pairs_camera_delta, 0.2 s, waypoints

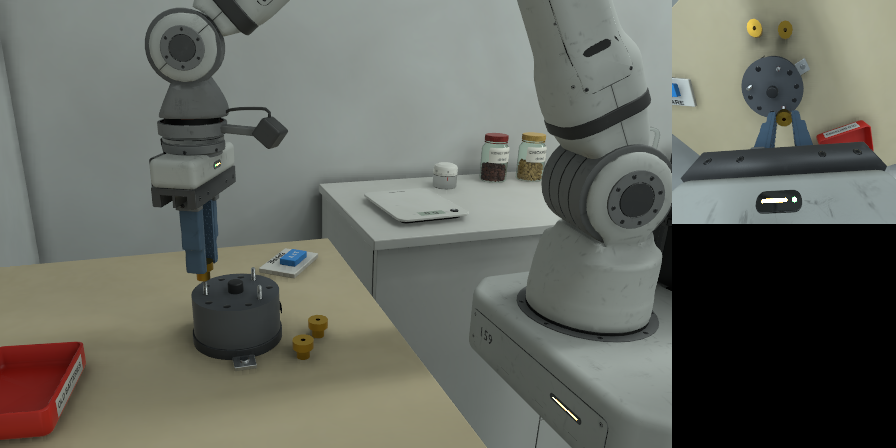R -149 37 625, -1 95 32, -18 32 -93, 21. Base. Camera 343, 1 -95 -32

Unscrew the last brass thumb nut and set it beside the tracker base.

position x=+1 y=-15 z=-25 rotation rx=-0.1 ry=+12.4 rz=+4.2 grip=-10 | base forward=+0 left=+0 turn_left=+0.0
